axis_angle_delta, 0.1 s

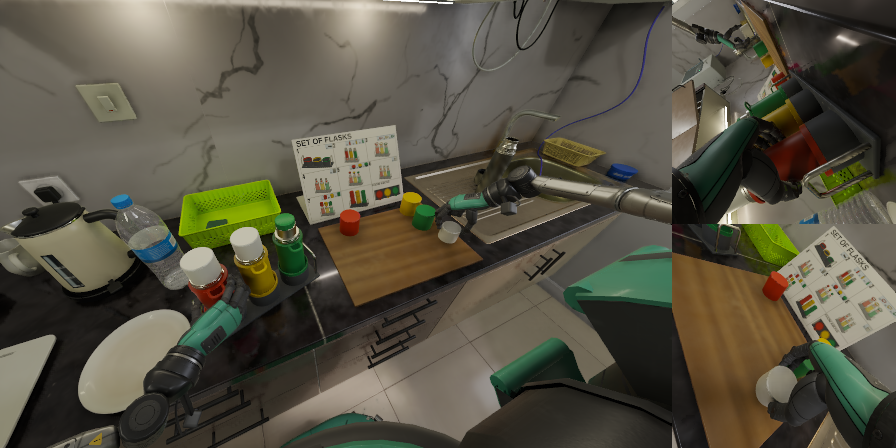R 428 -574 77, 0 0 -100, 83 56 0, 51, tips 15 14 124, 23 79 126, 6 79 125, -10 40 61, -21 40 55. L 433 98 106, 98 13 -17, -13 99 1, 61, tips 15 -8 124, 21 -84 125, 4 -84 125, -13 -84 122, -28 -84 109. Base. Head -23 40. Camera 94 -33 553, 68 -30 -67, -39 -92 1

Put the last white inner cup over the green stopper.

right position: 0.7 4.7 2.4; rotation: 0.00 0.00 1.00 2.0; gripper: 3.6; thumb: 0.1 1.2 -0.1; index: -0.1 -0.7 -0.1; middle: 0.0 -0.5 -0.1; ring: 0.0 0.0 -0.2; little: 0.0 0.0 -0.1
left position: 0.0 0.0 0.0; rotation: -0.99 0.11 0.02 0.2; gripper: 4.6; thumb: 0.1 -3.1 -0.5; index: 0.0 1.5 -0.1; middle: 0.0 0.8 -0.1; ring: 0.1 0.4 -0.1; little: 0.0 0.1 0.0
base: 0.0 0.0 0.0
